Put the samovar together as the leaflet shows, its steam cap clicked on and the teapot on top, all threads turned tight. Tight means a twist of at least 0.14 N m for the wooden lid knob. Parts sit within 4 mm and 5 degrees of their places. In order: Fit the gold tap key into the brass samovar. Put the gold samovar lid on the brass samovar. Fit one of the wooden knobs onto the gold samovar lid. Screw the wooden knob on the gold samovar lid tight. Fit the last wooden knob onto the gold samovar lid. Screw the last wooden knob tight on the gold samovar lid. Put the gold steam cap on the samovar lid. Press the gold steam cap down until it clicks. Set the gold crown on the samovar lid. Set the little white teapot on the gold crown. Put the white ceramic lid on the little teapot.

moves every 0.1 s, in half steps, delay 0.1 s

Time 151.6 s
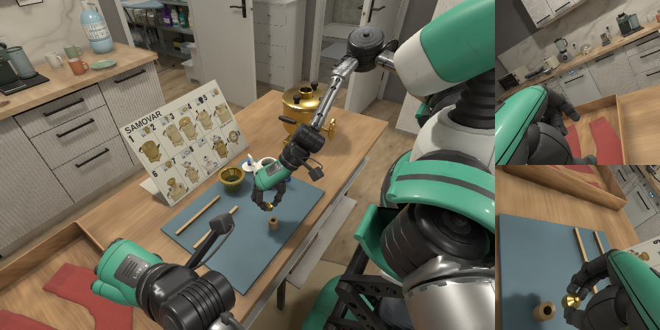C541 R509646384499600500402499478014t515532624i524561625m506561625r490540559l479540554e584568451 L445605309467587537584545469032t516486624i515421626m506456574r490460566l479461560e545590229

R554460596500490498500
R552458598500490498500
R552458598500490498500r499501499l500501499
R554458598500490498500
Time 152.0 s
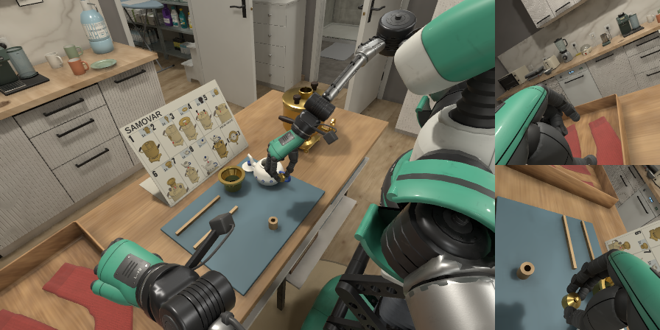C541 R520637403500600499404499471014t515532624i524561625m506561625r490541557l478541552e608564459 L445605309467587537584545469032t516486624i515421626m506456574r490460566l479461560e545590229

R554456596500490498500e618504510
R554456598500492498500r500502499e616514504
R554454596500492498500e605522497
R554454598500490498500e595526492
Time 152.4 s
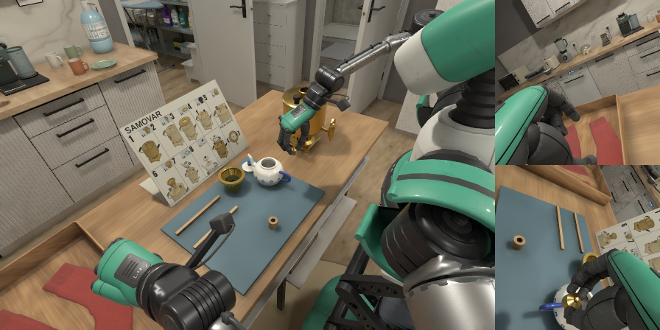C541 R531627422500600499406499466014t515532624i524561625m506561625r490543556l478542551e631567461 L445605309467587537584545469032t516486624i515421626m506456574r490460566l479461560e545590229

R552456598500490498500
R552458598500490498500
R554458598500490498500
R554460600500490498500
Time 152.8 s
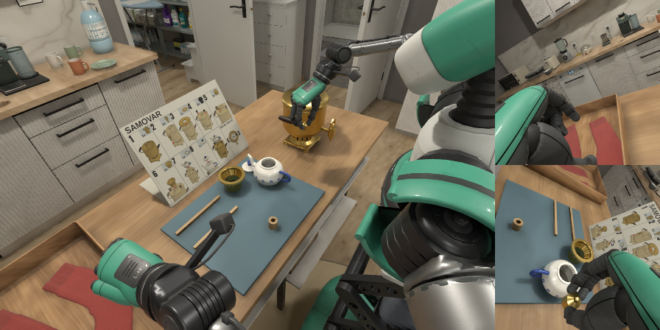C541 R541618441499600499409499459014t515532624i524561625m506561625r490543556l478542551e646573458 L445605309467587537584545469032t516486624i515421626m506456574r490460566l479461560e545590229

R554462602500490498500
R553468604500492498500
R553472604500492498500
R552482600500492498500
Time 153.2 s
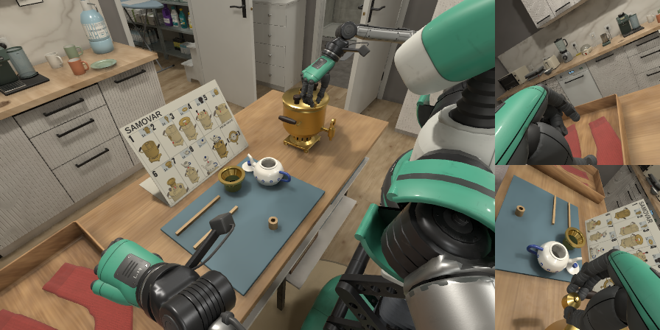C541 R552611462499600499411499454014t515532624i524561625m506561625r490543556l478542551e652577456 L445605309467587537584545469032t516486624i515421626m506456574r490460566l479461560e545590229

R547492589500492498500
R535508568500494498500
R520524540500496498500
R506526517
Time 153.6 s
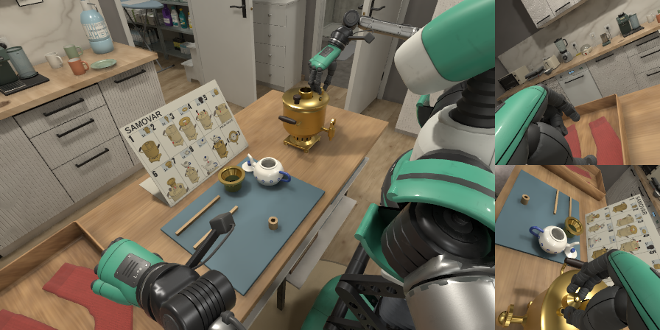C541 R559611476500600498414499450014t515532624i524561625m506561625r490543556l478542551e652577456 L445605309467587537584545469032t516486624i515421626m506456574r490460566l479461560e545590229

R502516504
R500506500
hold
hold
R500504500
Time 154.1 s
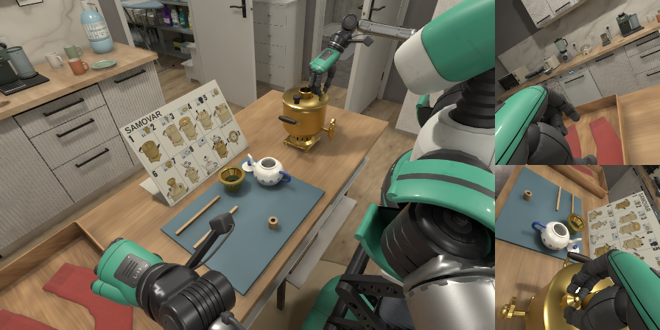C541 R560613476500600499414500450014t515532624i524561625m506561625r490543556l478542551e652578456 L445605309467587537584545469032t516486624i515421626m506456574r490460566l479461560e545590229

R498508500498500498500
R498512498
R498514498
R500514500
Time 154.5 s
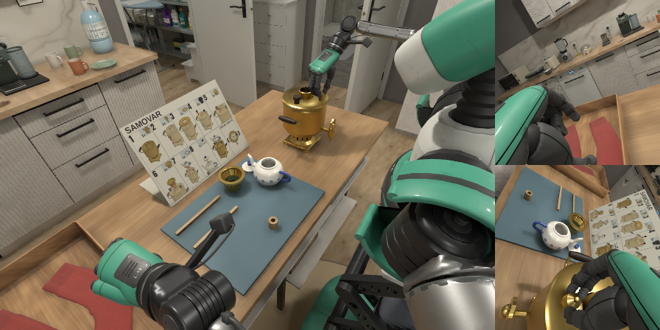C541 R559615476501600498414500450014t515532624i524561625m506561625r490543556l478542551e652578456 L445605309467587537584545469032t516486624i515421626m506456574r490460566l479461560e545590229

R500514500
R500514500
R500514500
R500510500
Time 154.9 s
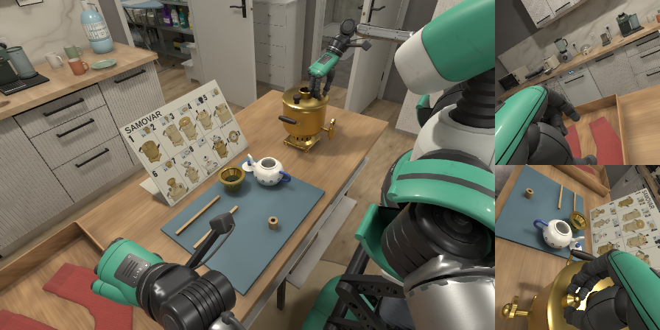C541 R559617476501600498414500450014t515532624i524561625m506561625r490543556l478542551e652578456 L445605309467587537584545469032t516486624i515421626m506456574r490460566l479461560e545590229

R500508500500500498500
hold
hold
R500502500500500500500
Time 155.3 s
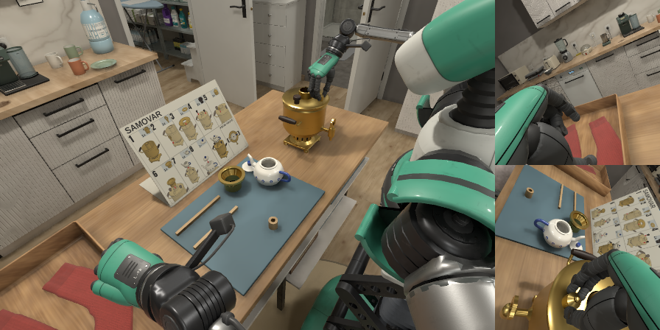C541 R559617476502600498414501450014t515532624i523561625m506561625r490543556l478542551e652578456 L445605309467587537584545469032t516486624i515421626m506456574r490460566l479461560e545590229

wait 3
R500502500
hold
hold
Rm500492497l500500499
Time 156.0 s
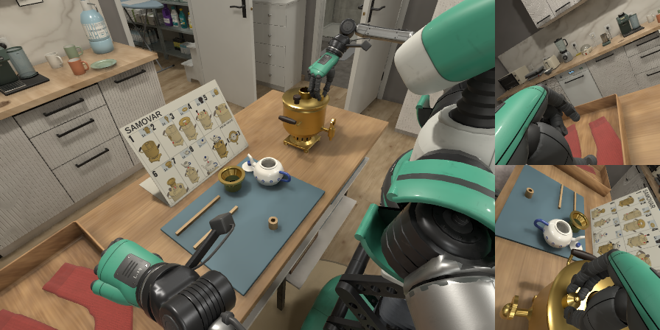C541 R559617476502600498414501450014t515532624i523561625m506561625r490543556l478542551e652578456 L445605309467587537584545469032t516486624i515421626m506456574r490460566l479461560e545590229

Rt502518494m500493498
Rt501509498i499495499m500496499
Rt500499500i500501500m500500499l500500501
Rm500501499
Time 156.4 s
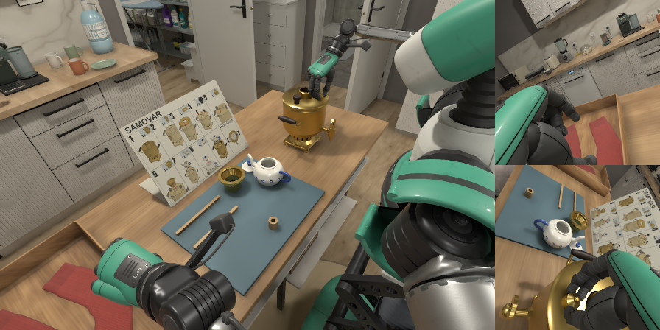C541 R559617476502600498414501450015t515531625i524562626m506561625r490543556l478542551e652578456 L445605309467587537584545469032t516486624i515421626m506456574r490460566l479461560e545590229

Rt500499500i500502500m500502500
Rt500499500i500502500m500502500
Rt500497500i500503500m500503500
hold
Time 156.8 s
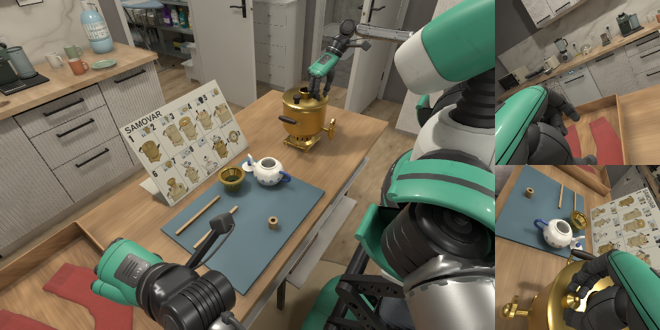C541 R559617476502600498414501450020t515529625i524565626m506564625r490543556l478542551e652578456 L445605309467587537584545469032t516486624i515421626m506456574r490460566l479461560e545590229

Rr500499502l501500501
Rr500498503l501498503
Rr500498507l501497504
R500496500m500501501r500500504l501498505
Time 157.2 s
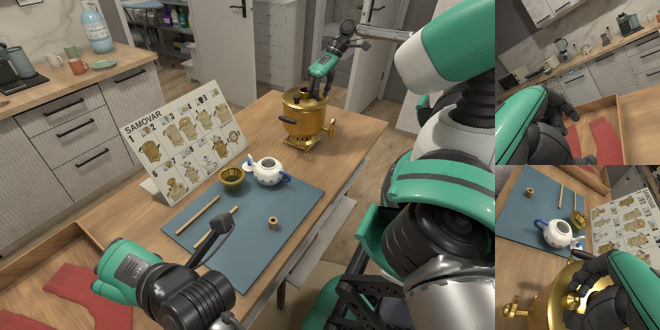C541 R559617476502600498414501450023t514527624i524566626m506565625r490541560l478540554e652578456 L445605309467587537584545469032t516486624i515421626m506456574r490460566l479461560e545590229

R500488500r500500503l500500503
R502482500r500500502l500501503
R506478501l500500502
R506484501r500500502
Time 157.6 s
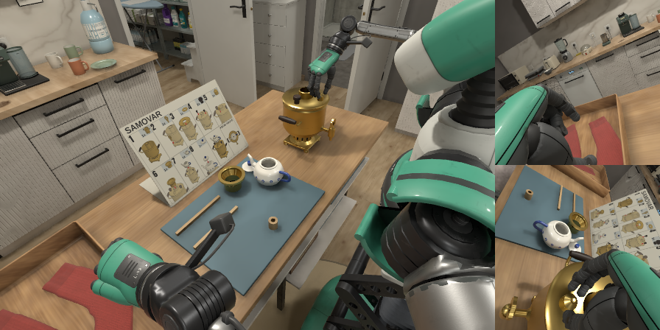C541 R560613476502600498414501450024t514527624i524566626m506567626r490541563l478540558e652578456 L445605309467587537584545469032t516486624i515421626m506456574r490460566l479461560e545590229

Rr500500502
R500500500l501500501
Rt501501500i500498500m500499500r500499502
Rt501506500i500494500m500494500r500499501
hold
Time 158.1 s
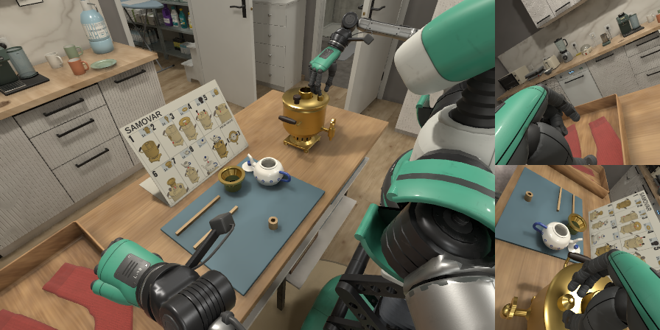C541 R560612476502600498414501450021t515529625i524564626m506565626r490540566l479539560e652577456 L445605309467587537584545469032t516486624i515421626m506456574r490460566l479461560e545590229

Rt500505500i500494500m500494500
Rt500505500i500495500m500494500
Rt500504500
Rt500505499i499496499m500497499
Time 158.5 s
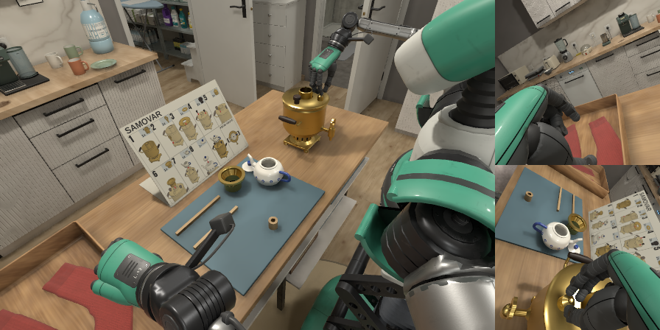C541 R560612476502600498414501450007t515535625i524557626m506557626r490540566l479539560e652577456 L445605309467587537584545469032t516486624i515421626m506456574r490460566l479461560e545590229

Rt500502500i500499500
hold
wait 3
R500504500
R498508500
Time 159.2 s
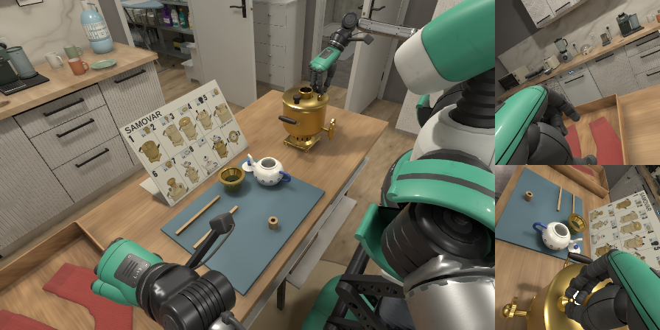C541 R560612476502600498414501450004t515537625i524556626m506556625r490540566l479539560e652577456 L445605309467587537584545469032t516486624i515421626m506456574r490460566l479461560e545590229

R498510500
R498508500
R500506500
hold
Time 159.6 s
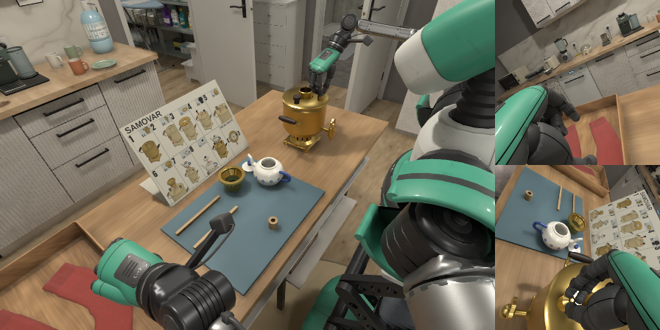C541 R560613476502600498414501450004t515537625i524556626m506556625r490540566l479539560e652578456 L445605309467587537584545469032t516486624i515421626m506456574r490460566l479461560e545590229

Rm500501501
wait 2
R500506500
R500512500
R502518500
R502522500
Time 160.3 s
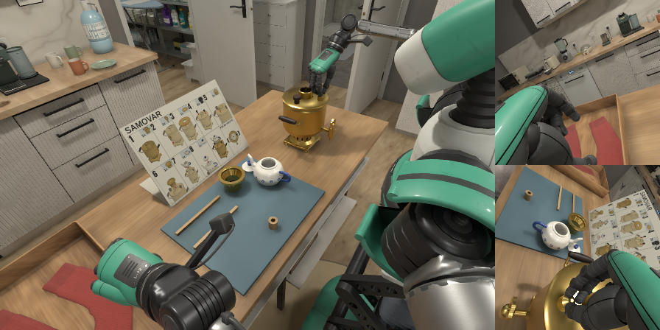C541 R559614476501600498414500450004t515537625i524556626m506555625r490540566l479539560e652578456 L445605309467587537584545469032t516486624i515421626m506456574r490460566l479461560e545590229

R504524500m500502502
R504528500
R506530501t500501499m501504503
R506532503m501504504
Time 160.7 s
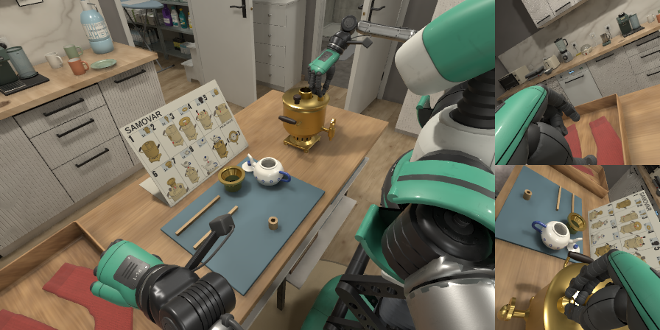C541 R559614476500600499414500450004t515536625i524556626m506554623r490540566l479539560e652578456 L445605308467587537584545469032t516486624i515421626m506456574r490460566l479461560e545590229

Rm501505504
R506532503t499503500m501505505
Rt500502499i500498499m500506504
Rt500507498i499495498m500502502r500500499l500500499
Rm500501501r500500497l500500498
Rl500500497
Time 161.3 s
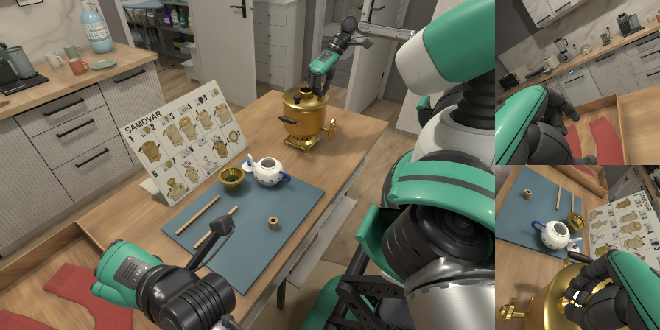C541 R559615476500600499414500450003t515536624i524554625m506554622r490540564l479539558e652578456 L445605308467587537584545469032t516486624i515421626m506456574r490460566l479461560e545590229

Rt501507498r500500497
R500504504500500500500r500501498l500501498
R504504502498500498500
R506504501496500496500t500505499i499497499m500500501
Rt500501500i500499500m500500499r500499500l500499500
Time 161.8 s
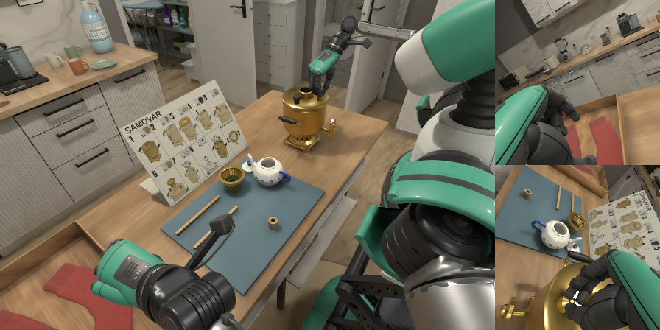C541 R559614476501600498414500450003t515537624i524555625m506555623r490541562l478540556e652578456 L445605309467587537584545469032t516486624i515421626m506456574r490460566l479461560e545590229

Rt500498500i500499500r500499501l500499501
Rt500497500i500500499m500500499
Rt500497500i500502499m500501499
Rt500496500i500503500m500502500
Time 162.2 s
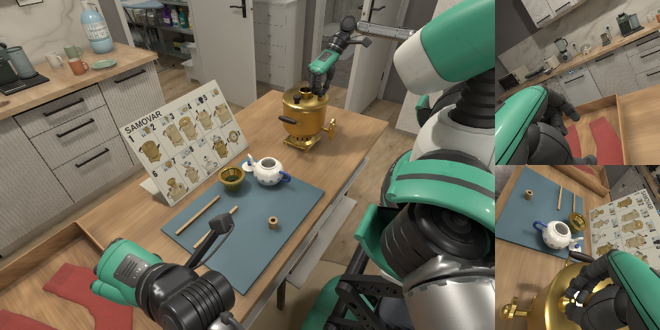C541 R559614476502600498414501450006t515536624i524556625m506556622r490540563l478539557e652578456 L445605309467587537584545469032t516486624i515421626m506456574r490460566l479461560e545590229

Rt500494500i500508500m500507501
Rt500493500i500510500m500512502r500500502l501500502
Ri500508500m501515503
Rm501508502r500500502
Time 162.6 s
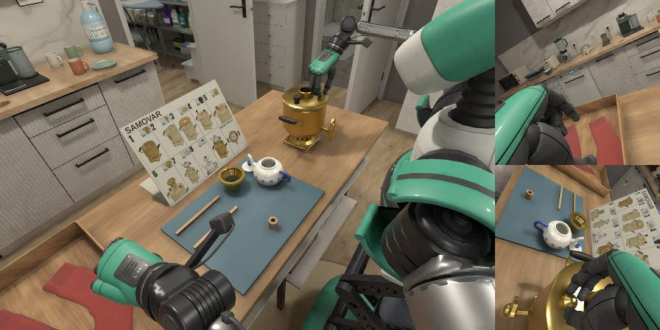C541 R560615476502600497414501450021t515529624i524565625m506565623r490540564l479539558e652578456 L445605309467587537584545469032t516486624i515421626m506456574r490460566l479461560e545590229

Rm500500501r500500502l500500501
Rt500499501l500500501
hold
hold
